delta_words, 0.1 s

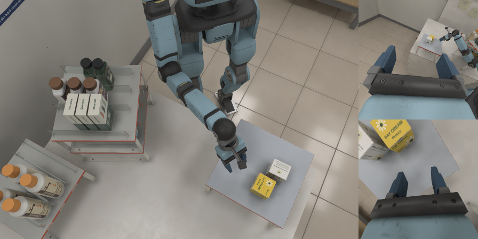R 143 1041 246, 28 85 -44, -84 0 -54, 55. L 676 717 761, -25 19 -95, -97 -8 24, 94. Camera 1296, -6 92 38, 100 6 0

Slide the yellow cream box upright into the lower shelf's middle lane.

R right 9 up 2 near 10 tipnear 1 ccw 8 open 20 L right 0
